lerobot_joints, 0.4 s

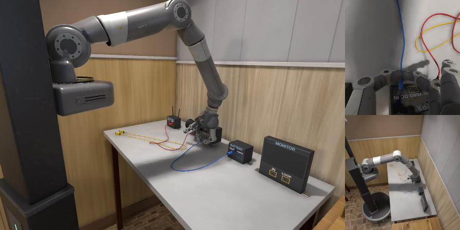R joints 30 64 2 83 6 46 -127, 605 -225 54, 3 24 -97, 31 92 24, 0, tips 0 -13 159, 30 107 171, 0 8 161, -30 96 176. Torso joints 933. Base. Camera -277 -614 462, 80 53 -27, 56 -83 2
{"j1.pos": 30.1, "j2.pos": 64.1, "j3.pos": 2.2, "j4.pos": 83.2, "j5.pos": 5.9, "j6.pos": 45.8, "j7.pos": -126.9, "grip.pos": 0, "thumb_x.pos": 0.0, "thumb_y.pos": -12.5, "thumb_z.pos": 158.6, "index_x.pos": 30.3, "index_y.pos": 106.7, "index_z.pos": 171.2, "middle_x.pos": 0.0, "middle_y.pos": 7.9, "middle_z.pos": 160.9, "ring_x.pos": -30.3, "ring_y.pos": 95.5, "ring_z.pos": 175.7, "t1.pos": 932.7, "forward.pos": 0.0, "left.pos": 0.0, "turn_left.pos": 0.0}

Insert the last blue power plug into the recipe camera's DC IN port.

{"j1.pos": 29.9, "j2.pos": 65.6, "j3.pos": 2.0, "j4.pos": 80.8, "j5.pos": 5.4, "j6.pos": 46.8, "j7.pos": -126.8, "grip.pos": 0, "thumb_x.pos": 0.0, "thumb_y.pos": -4.6, "thumb_z.pos": 153.6, "index_x.pos": 30.3, "index_y.pos": 108.5, "index_z.pos": 170.3, "middle_x.pos": 0.0, "middle_y.pos": -5.1, "middle_z.pos": 152.9, "ring_x.pos": -30.3, "ring_y.pos": 95.1, "ring_z.pos": 175.8, "t1.pos": 932.7, "forward.pos": 0.1, "left.pos": 0.0, "turn_left.pos": 0.0}
